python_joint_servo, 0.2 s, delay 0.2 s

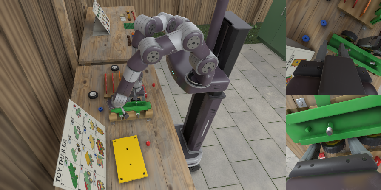R joints -38 68 -1 107 -19 8 147, 352 26 827, 0 -5 -100, 100 1 0, 82. L joints 5 38 57 63 74 35 -142, 492 100 883, 20 -54 -82, -94 -34 -1, 37. Torso joints 804. Base. Camera 452 866 1693, -12 -71 -69, -99 14 3
right.servo_j([-0.663, 1.182, -0.011, 1.875, -0.334, 0.134, 2.558])
right.gripper.move(0.082)
left.servo_j([0.079, 0.658, 0.993, 1.104, 1.287, 0.615, -2.480])
left.gripper.move(0.037)
torso.move(0.804)
base.move(0.000, 0.000, 0.000)

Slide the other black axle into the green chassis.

right.servo_j([-0.664, 1.108, 0.007, 1.905, -0.281, 0.156, 2.506])
right.gripper.move(0.094)
left.servo_j([0.071, 0.642, 0.886, 1.233, 1.278, 0.595, -2.521])
left.gripper.move(0.094)
